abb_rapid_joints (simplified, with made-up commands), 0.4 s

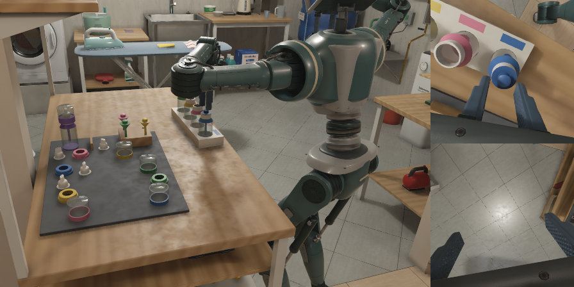R joints -2 113 25 99 -62 107 -161, 346 -436 350, 0 0 -100, 0 100 0, 110. L joints 89 70 -82 127 -87 95 -44, 355 274 152, 1 0 -100, -98 19 -1, 33. Torso joints 417. Base. Camera -602 1170 639, 64 -63 -44, -69 -72 3
T_ROB_R: MoveAbsJ [-1.5,113.0,24.9,99.1,-62.3,107.3,-161.2], v10, fine, tool0;
T_ROB_R: g_MoveTo 110.0;
T_ROB_L: MoveAbsJ [88.7,70.1,-82.5,127.3,-87.1,95.1,-43.7], v10, fine, tool0;
T_ROB_L: g_MoveTo 33.4;
Set_torso [416.8];
Set_base [0.0,0.0,0.0];

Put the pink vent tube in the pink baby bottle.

T_ROB_R: MoveAbsJ [-1.5,112.8,24.8,99.2,-62.5,107.2,-161.1], v10, fine, tool0;
T_ROB_L: MoveAbsJ [90.8,70.0,-84.3,109.7,-88.1,95.7,-61.0], v300, fine, tool0;
Set_torso [417.9];
